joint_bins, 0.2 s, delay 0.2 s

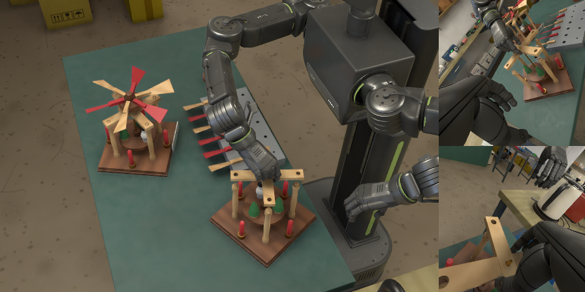R joints 98 -8 -90 69 129 -69 -41, 377 212 204, -16 -7 -98, -44 90 0, 24, tips 12 13 104, 12 63 105, 5 37 53, -9 36 47, -18 35 43. L joints 72 137 -60 128 136 -67 -44, 236 423 262, 0 0 -100, -82 58 0, 36, tips 12 -15 104, 18 -63 105, 3 -64 105, -10 -64 102, -23 -66 92. Torso joints 664. Base. Camera 739 935 1233, -21 -62 -75, -94 33 -1

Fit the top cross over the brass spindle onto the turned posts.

129 128 126 128 131 129 127 29 128 128 128 128 128 128 128 128 128 128 128 128 128 128 128 128 128 130 127 129 127 128 114 128 128 128 128 128 128 128 128 128 128 128 128 128 128 128 126 128 128 128
